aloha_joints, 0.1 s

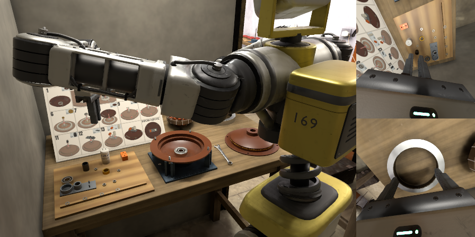R joints 95 40 -125 70 -74 62 -134, 531 -315 56, 0 0 -100, 38 93 0, 95. L joints 109 52 -114 92 -78 82 -99, 479 290 195, 0 0 -100, -70 71 0, 14. Torso joints 430. Base. Camera -274 535 542, 72 -54 -42, -61 -80 -1
[1.910, 0.910, -1.984, 1.608, -1.364, 1.425, -1.722, 0.12, 1.665, 0.706, -2.184, 1.220, -1.288, 1.080, -2.332, 0.86, 0.430, 0.000, 0.000, 0.000]

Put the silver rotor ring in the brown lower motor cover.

[1.911, 0.911, -1.984, 1.609, -1.364, 1.425, -1.722, 0.12, 1.605, 0.685, -2.181, 1.184, -1.297, 1.036, -2.336, 0.86, 0.430, 0.000, 0.000, 0.000]
